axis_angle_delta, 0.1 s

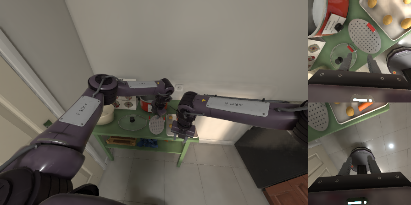R 485 18 184, 0 0 -100, 5 -100 0, 44. L 622 219 170, 17 26 -95, -53 -79 -31, 44. Base. Head 22 39. Camera 137 34 717, 71 29 -64, 38 -93 0

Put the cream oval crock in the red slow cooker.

right position: 0.4 0.4 -0.8; rotation: 0.00 0.00 -1.00 20.0
left position: 0.0 0.0 0.0; rotation: 0.96 0.26 -0.11 0.1
